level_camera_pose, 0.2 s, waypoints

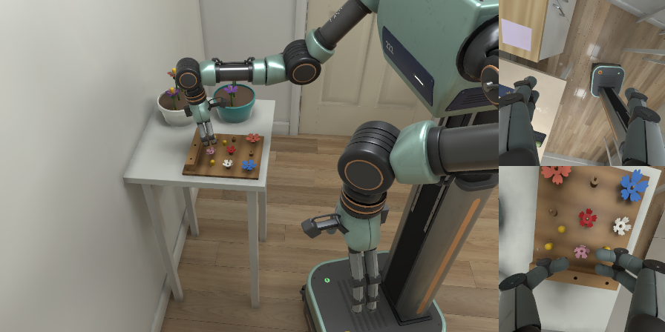R -142 856 1022, 18 98 -1, 14 -4 -99, 34, tips 0 -26 130, 12 25 131, -12 25 130. L 143 594 387, 0 100 0, -19 0 98, 126, tips 0 75 145, 12 -74 147, -12 -74 147. Base. Camera 931, -2 69 72, 100 2 0
R464714506518598499514496401034t500500500i500500500m500500500 L536648347500600500481500598126t500500500i500500500m500500500 B500500500

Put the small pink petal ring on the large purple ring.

R464719505524597500514497401034 L536649347500600500481500598126
